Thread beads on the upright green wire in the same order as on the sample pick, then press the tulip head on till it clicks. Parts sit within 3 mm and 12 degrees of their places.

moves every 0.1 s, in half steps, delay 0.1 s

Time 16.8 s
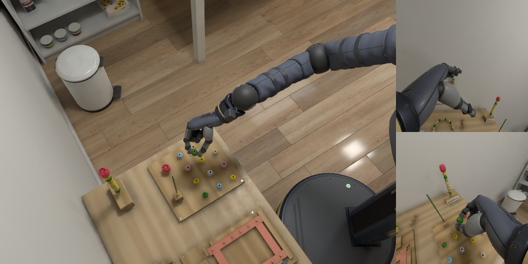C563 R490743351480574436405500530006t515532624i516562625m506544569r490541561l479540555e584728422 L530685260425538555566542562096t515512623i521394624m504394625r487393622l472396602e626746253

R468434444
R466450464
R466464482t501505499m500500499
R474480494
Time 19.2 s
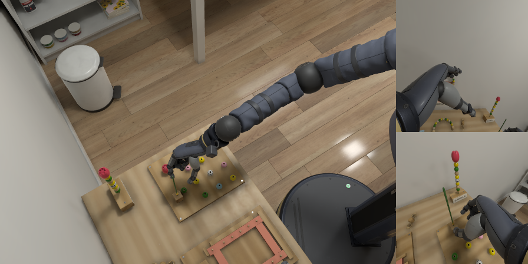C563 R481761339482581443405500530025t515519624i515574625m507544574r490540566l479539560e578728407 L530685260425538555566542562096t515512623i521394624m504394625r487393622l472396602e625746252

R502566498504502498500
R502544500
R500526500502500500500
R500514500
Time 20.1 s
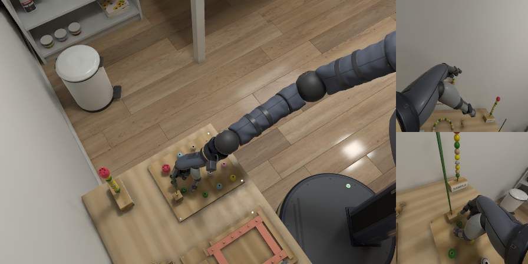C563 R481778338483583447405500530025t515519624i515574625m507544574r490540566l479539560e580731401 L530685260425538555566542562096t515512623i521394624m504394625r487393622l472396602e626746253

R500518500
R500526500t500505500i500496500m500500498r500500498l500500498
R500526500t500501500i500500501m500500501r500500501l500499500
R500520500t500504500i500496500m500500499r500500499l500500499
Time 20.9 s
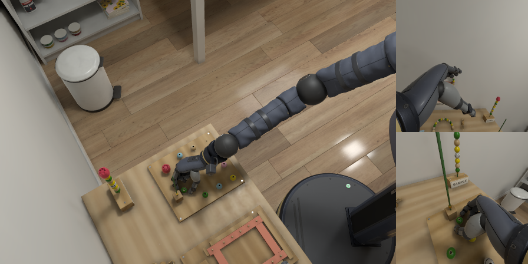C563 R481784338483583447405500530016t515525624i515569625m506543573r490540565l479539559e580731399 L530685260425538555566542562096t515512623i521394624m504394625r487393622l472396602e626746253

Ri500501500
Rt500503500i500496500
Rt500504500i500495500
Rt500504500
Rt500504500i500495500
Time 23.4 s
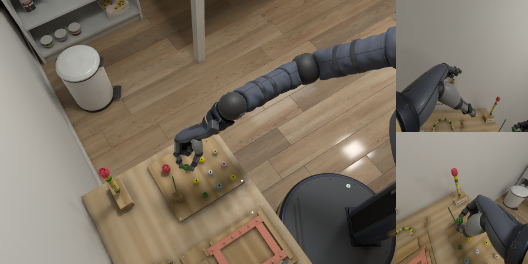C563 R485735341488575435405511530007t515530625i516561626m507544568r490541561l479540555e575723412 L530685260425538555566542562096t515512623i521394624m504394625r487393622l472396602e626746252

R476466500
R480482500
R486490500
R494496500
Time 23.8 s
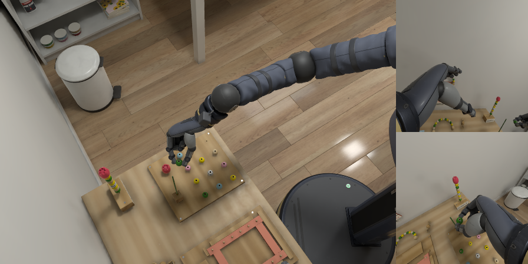C563 R481728341489575435405512530007t515530625i516561626m507544568r490541561l479540555e571719411 L530685260425538555566542562096t515512623i521394624m504394625r487393622l472396602e626746252

hold
R500500500
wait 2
R498500494504500502500
R494498486508500502500t501506498
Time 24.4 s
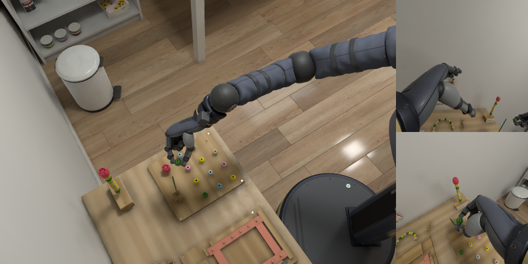C563 R480728341488575435405511530007t515530625i516561626m507544568r490541561l479540555e570718410 L530685260425538555566542562096t515512623i521394624m504394625r487393622l472396602e626746253

R492496476512500504500
R490496472514500506500
R490498470516500508500
R490500474514500506500
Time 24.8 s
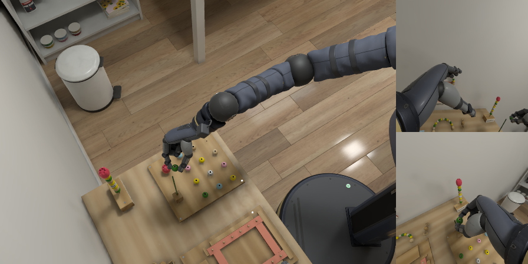C563 R478727336485581443405505531007t516530624i516561626m507544568r490541561l479540555e567715405 L530685260425538555566542562096t515512623i521394624m504394625r487393622l472396602e626746253

R494502482510500504500
R496504490506502504500
R498508494
R500514498502500500500
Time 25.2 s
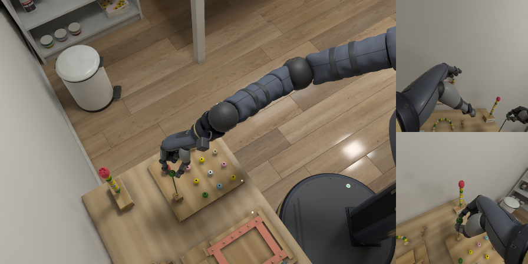C563 R476729333483583447405501532007t516530624i516561626m507544568r490541561l479540555e566715402 L530685260425538555566542562096t515512623i521394624m504394625r487393622l472396602e626746253

R500516500
R500518500
R500526500
R500536500e508510506
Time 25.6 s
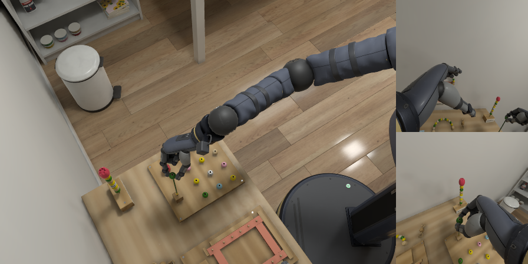C563 R476733333483584448405501532007t516530624i516561626m507544568r490541561l479540555e567716401 L530685260425538555566542562096t515512623i521394624m504394625r487393622l472396602e626746253

R500554500
R500568502
R500582500
R500588500
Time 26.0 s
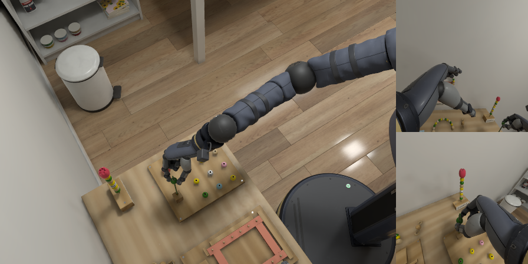C563 R476747333483584448405501532007t516530624i516561626m507544568r490541561l479540555e570720401 L530685260425538555566542562096t515512623i521394624m504394625r487393622l472396602e625747252

R500590500
R500586500
R500572500
R500554500e506506492
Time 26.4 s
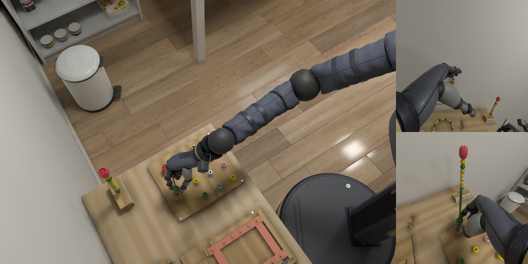C563 R476765333483584448405501532007t516530624i516561626m507544568r490541561l479540555e574725398 L530685260425538555566542562096t515512623i521394624m504394625r487393622l472396602e625747252

R502534500
R500518500
hold
hold
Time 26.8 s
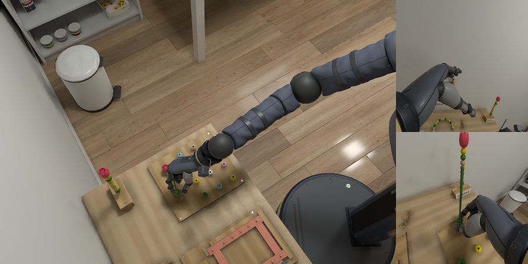C563 R476770332483584448405501532007t516530624i516561626m507544568r490541561l479540555e574725397 L530685260425538555566542562096t515512623i521394624m504394625r487393622l472396602e625746252

hold
R500500502t500503500i500497499
R502500506t500501500i500499500
R506500514t500499500i500502500
R508500526t500497500i500503500
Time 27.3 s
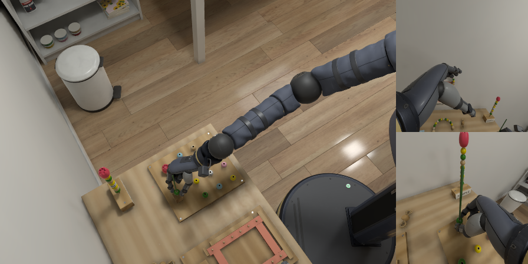C563 R476770333483584448405501532008t516530625i515561626m507544568r490541561l479540555e574726398 L530685260425538555566542562096t515512623i521394624m504394625r487393622l472396602e625746252

R512502544496500500500t500496500i500504500
R518506564494500502500t500490500i500511500m500500502r500500502l500500502
R524510582492498504500t500491500i500512499m500499503
R526512596490498504500t499494500i499508499m500499503r500500503
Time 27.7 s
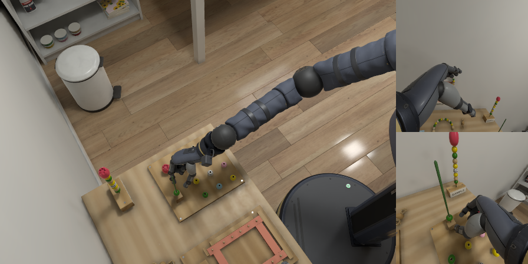C563 R480771344482582446405500532019t516523625i516569626m507544569r490541562l479540556e580729410 L530685260425538555566542562096t515512623i521394624m504394625r487393622l472396602e625746252

R526514604488500504500m500500504l500500502e544502590
R526514602488500504500r500500502
R526514596488498504500r500500502
R524514584490498504500l500499501
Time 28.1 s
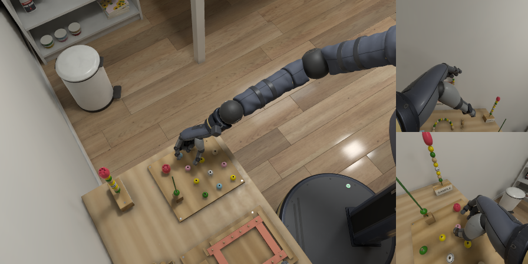C563 R485774365480577439405500531025t515519625i515575625m507543574r490541565l478540559e590729428 L530685260425538555566542562096t515512623i521394624m504394625r487393622l472396602e626746253

R516516562492500502500
R510518538
R504518518498500500500
R502514506
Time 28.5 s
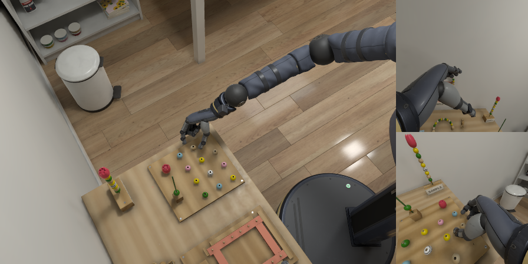C563 R488777377479574436405500531025t515519625i515575625m507543574r491541566l478539559e593727434 L530685260425538555566542562096t515512623i521394624m504394625r487393622l472396602e626746253

hold
R500502498
hold
hold
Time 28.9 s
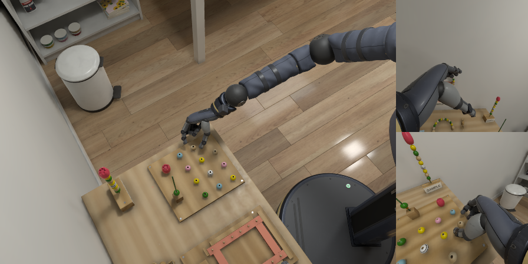C563 R488778377479573435405500531025t515519625i515575625m507543574r491541566l478539559e593728434 L530685260425538555566542562096t515512623i521394624m504394625r487393622l472396602e626746253

R500508500t500505500i500496500
R500518500t500506500i500495500
R500526500t500506500i500495500
R500526500t500505500i500495500
R500520500t500505500i500495500
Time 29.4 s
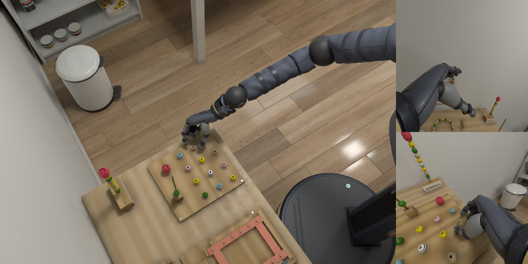C563 R488782377479573435405500531018t515524625i515570625m507543574r491541566l478539559e593728433 L530685260425538555566542562096t515512623i521394624m504394625r487393622l472396602e626746253

R500512500t500505500i500495500
Rt500505500i500495500
R500502500t500505500i501495500
Rt500500499i501495500
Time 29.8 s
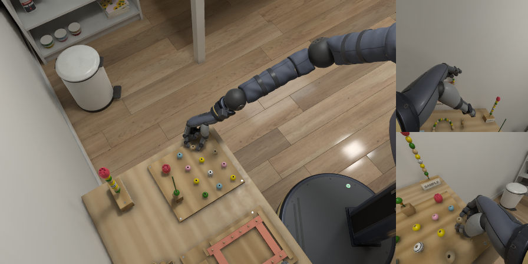C563 R488784377479573435405500531009t515530625i515564626m507543574r491541566l478539559e593729431 L530685260425538555566542562096t515512623i521394624m504394625r487393622l472396602e626746253

Rt500500499i501495500
Rt500505499i500497499
R500498498t500508499i500497499m500500498r500500498l501500498
R502496498t500507499m500500497r499500497
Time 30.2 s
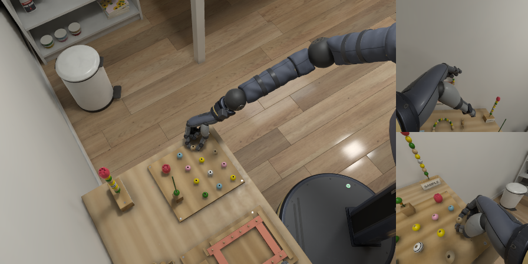C563 R488785377479573435405500531008t516529624i516561626m507543574r491541566l478539559e593729431 L530685260425538555566542562096t515512623i521394624m504394625r487393622l472396602e626746253

R500486500i501496499m500500497l501500497
R498472500m500500497r500500497
R498450492
R500430480m500500498r500501498l500501499e498490514
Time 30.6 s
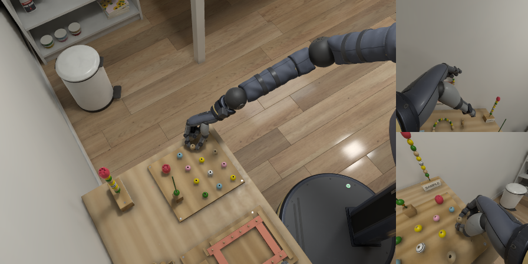C563 R488780377479574435405500531006t515531625i516562626m507544570r490541562l479539556e593728433 L530685260425538555566542562096t515512623i521394624m504394625r487393622l472396602e626746253

R500418462
R498418444500498500500
R498418432
R498418432
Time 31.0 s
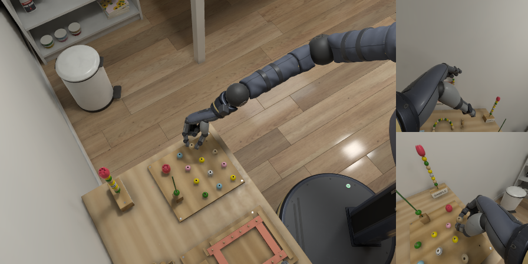C563 R488763368480573435405500530006t515531625i516562626m507544569r490541561l479540555e590727431 L530685260425538555566542562096t515512623i521394624m504394625r487393622l472396602e626746253

R498418432
R498418432
R498420432e460486466
R496422434e458482464
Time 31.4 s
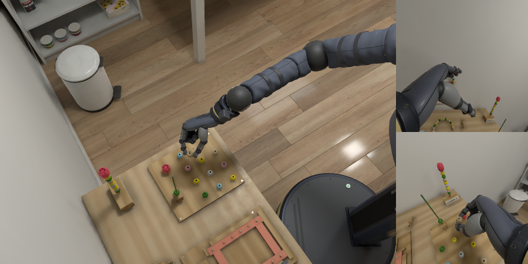C563 R488746353480573435405500530006t515531625i516562626m507544569r490541561l479540555e583726424 L530685260425538555566542562096t515512623i521394624m504394625r487393622l472396602e626746253

R490428444e458480462
R482438456e462478466
R474454474e466476474
R472470488
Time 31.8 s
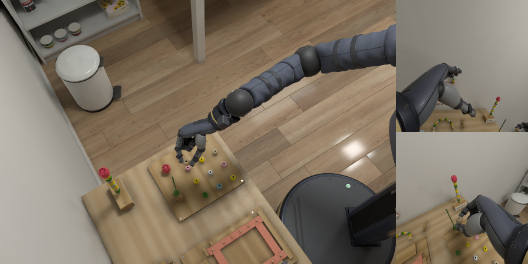C563 R485733343480573435405500530006t515531625i516562626m507544569r490541561l479540555e577722418 L530685260425538555566542562096t515512623i521394624m504394625r487393622l472396602e625746252

R478482496
R486490500
hold
hold
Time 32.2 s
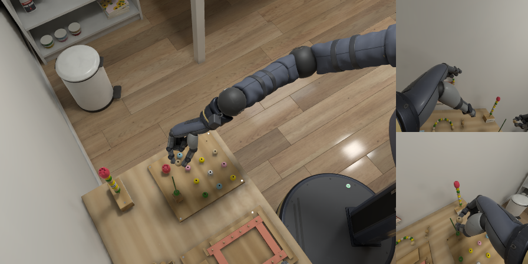C563 R481728341480573435405500530006t515531625i516562626m507544569r490541561l479540555e572719415 L530685260425538555566542562096t515512623i521394624m504394625r487393622l472396602e625746252

hold
R494500488
R488500476
R484500466
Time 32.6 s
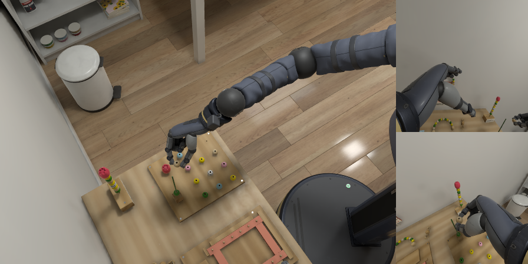C563 R479728339480573435405500530006t515531625i516562626m507544569r490541561l479540555e571718413 L530685260425538555566542562096t515512623i521394624m504394625r487393622l472396602e625746252

R484500464
R488504472
R494508484
R498512496
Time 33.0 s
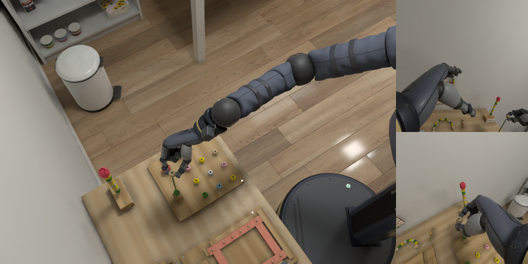C563 R477729333480573435405500530006t515531625i516562626m507544569r490541561l479540555e569718407 L530685260425538555566542562096t515512623i521394624m504394625r487393622l472396602e625746252

R500514500
R500520500
R500524500
R500532500
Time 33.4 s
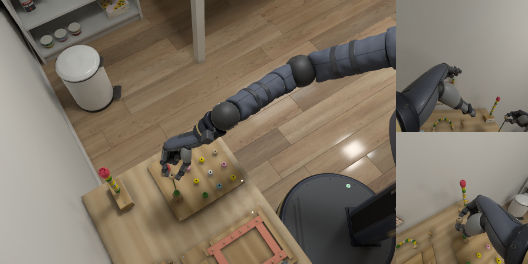C563 R477733332480573435405500530006t515531625i516562626m507544569r490541561l479540555e570719407 L530685260425538555566542562096t515512623i521394624m504394625r487393622l472396602e625746252

R500544500
R502568500e516518498
R500586502e520522496
R500594502e520526490
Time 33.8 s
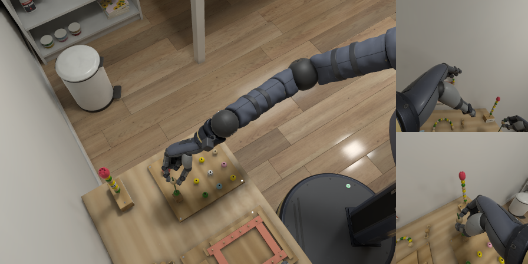C563 R477744332480573435405500530006t515531625i516562626m507544569r490541561l479540555e572722406 L530685260425538555566542562096t515512623i521394624m504394625r487393622l472396602e626746253

R500594500e518524484
R502578500e514518484
R502556500e510512488
R502534500e506508492
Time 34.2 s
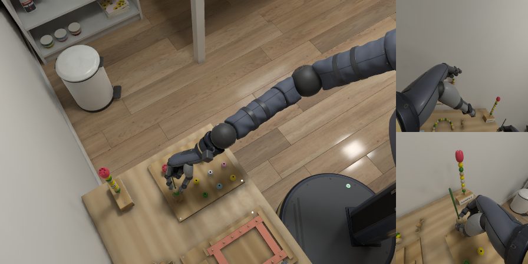C563 R477763333480573435405500530006t515531625i516562626m507544569r490541561l479540555e576727403 L530685260425538555566542562096t515512623i521394624m504394625r487393622l472396602e626746253

R500520500e502504494
hold
hold
R500498500
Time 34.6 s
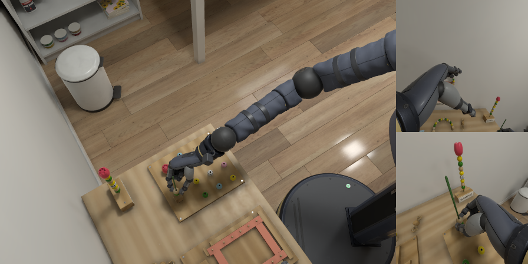C563 R477766333480573435405500530006t515531625i516562626m507544569r490541561l479540555e577727402 L530685260425538555566542562096t515512623i521394624m504394625r487393622l472396602e625747252

hold
Rt501504499i500496499
R500500502t500501500i500499500
R502500506t500499500i500501500
R506500516t500498500i500502500
R510500528t500497500i500503500
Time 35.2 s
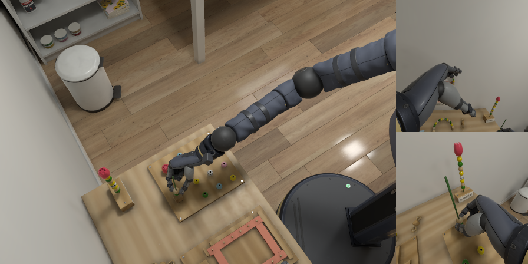C563 R477766333480573435405500530008t515530625i516563626m507544569r490541561l479540555e577728404 L530685260425538555566542562096t515512623i521394624m504394625r487393622l472396602e625746252

R520506546t500494500i500506500m500500501r500500501l500500501
R532514562t500489500i500511500m500500502r500500502l500500502
R546524578t500491500m500499503r500499503
R554530586i499505499m499500504r500499503l500500502e556512580
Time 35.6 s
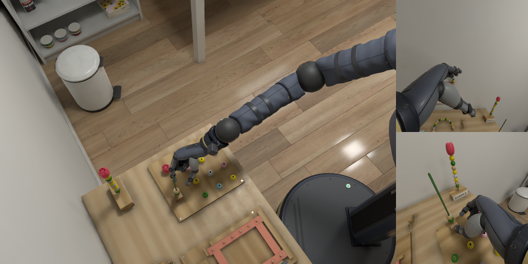C563 R482768344480573435405500530021t515522625i516572626m507543570r490541562l478540557e584731415 L530685260425538555566542562096t515512623i521394624m504394625r487393622l472396602e625746252

R556530586r500500502e556506580
R550528578r500500502e552500570
R538526560m500500501l500499501e540500550
R524524538e526500530
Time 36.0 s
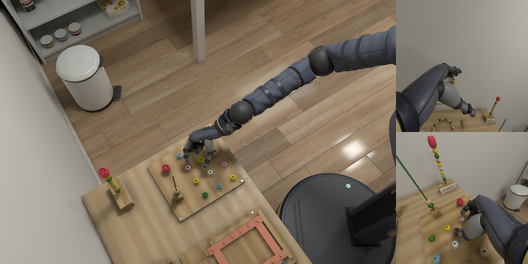C563 R492773360479573435405500530025t515519625i515575625m506543573r490541565l478540558e593732427 L530685260425538555566542562096t515512623i521394624m504394625r487393622l472396602e626746253

R512520518e514502512
R504518506500502500500l501500501e506502502
Re500500498
R500502500500500500500
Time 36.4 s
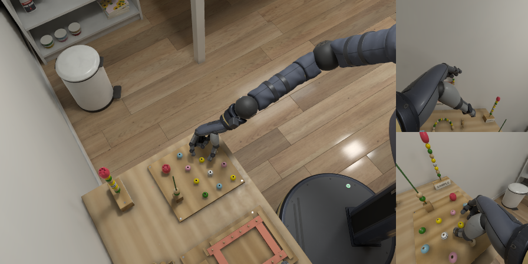C563 R496778365479573435405500531026t515518625i515575625m506543574r490540566l478539559e597732431 L530685260425538555566542562096t515512623i521394624m504394625r487393622l472396602e625746252

hold
R500500500
Rt500505499i500497500
R500508500t500506499i500496500
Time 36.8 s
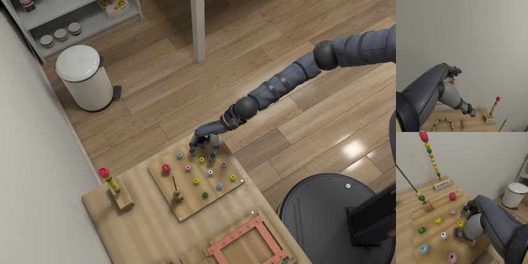C563 R496778365479573435405500531024t515520625i515574625m506543574r490540566l479539560e597732431 L530685260425538555566542562096t515512623i521394624m504394625r487393622l472396602e626746253

R500518500t500505500i500496500
R500526500t500503500i500496500
R500526500t500503500i500496500
R502520500t500504500i500496500
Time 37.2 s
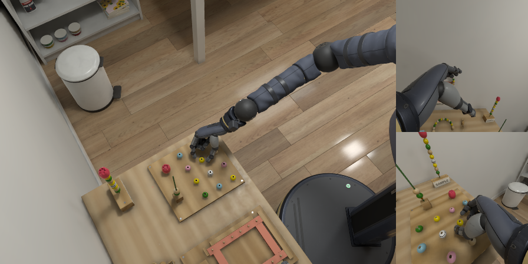C563 R495782365479573435405500531017t515525624i515570625m506543574r490540566l479539560e597732430 L530685260425538555566542562096t515512623i521394624m504394625r487393622l472396602e626746253

R502512500i500496500
R500506500t500503500i500496500
Rt500504500i500496500
Ri500496500
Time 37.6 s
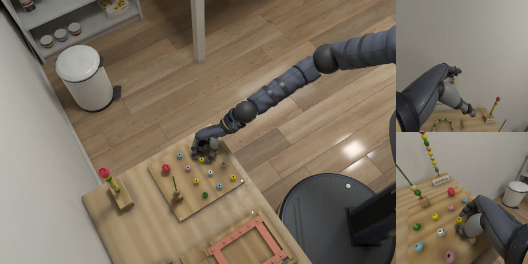C563 R496785365479573435405500531010t516529624i516565625m506543574r490540566l479539560e597733429 L530685260425538555566542562096t515512623i521394624m504394625r487393622l472396602e626746253

Rt499504500i500496500
Rt499499500i500495500
R500498500t500501500i500499500
R500496500t500505499i500496499m500500499r500500499l500500499
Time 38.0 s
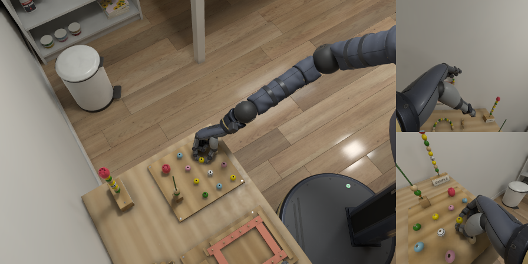C563 R496784365479573435405500531008t515530625i515562626m506543574r490540566l479539560e597733429 L530685260425538555566542562096t515512623i521394624m504394625r487393622l472396602e626746253

R500486500i500497499m500500497r500500497l500500497
R500472500t500506499i500495499
R498446492i501495499m500500497r500500497l500500497
R494422484m500500497r500501498l500501498
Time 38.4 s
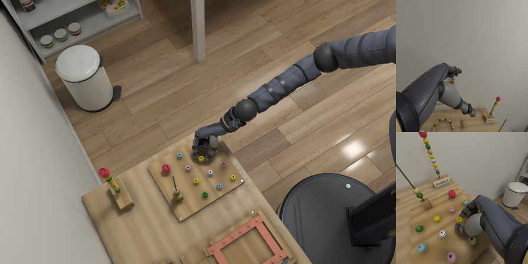C563 R495778365479573435405500531006t515531625i515562626m506544571r490540563l479539557e597732430 L530685260425538555566542562096t515512623i521394624m504394625r487393622l472396602e626746253

R488408468r500501498
R482406454
R480404444e456482480
R480404444
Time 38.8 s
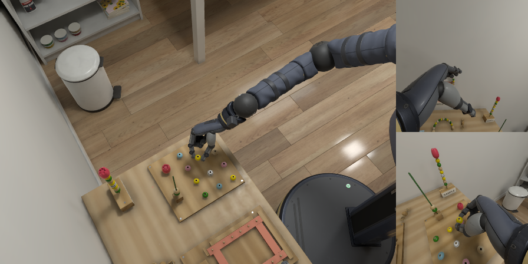C563 R493761358479573435405500531006t515531625i516562626m506544569r490541561l478540555e593730429 L530685260425538555566542562096t515512623i521394624m504394625r487393622l472396602e626746253

R480404444
R480406446
R476410450
R472420458
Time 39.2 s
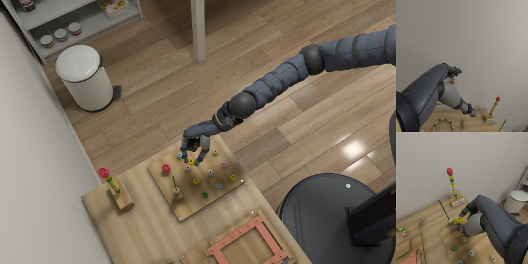C563 R488738345479573435405500531006t515531625i516562626m506544569r490541561l478540555e580725420 L530685260425538555566542562096t515512623i521394624m504394625r487393622l472396602e626746253

R468438472
R466460486e466470482
R474476496
R484488500
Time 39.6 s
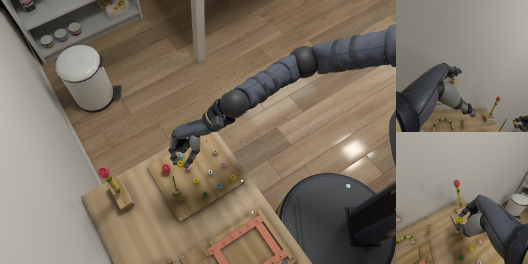C563 R481729340479573435405500531006t515531625i516562626m506544569r490541561l478540555e573720416 L530685260425538555566542562096t515512623i521394624m504394625r487393622l472396602e626746253

R492496500
hold
hold
hold
R496500490t501505499m500500499
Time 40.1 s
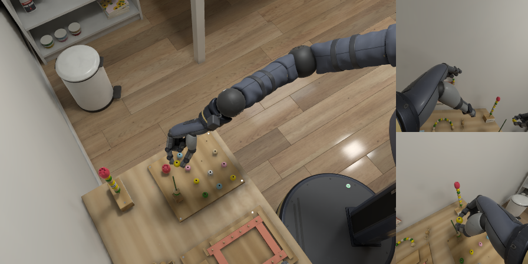C563 R480728340479573435405500531006t515531625i516562626m506544569r490541561l478540555e572718415 L530685260425538555566542562096t515512623i521394624m504394625r487393622l472396602e626746253

R492500480
R488500468
R486500466
R490504474
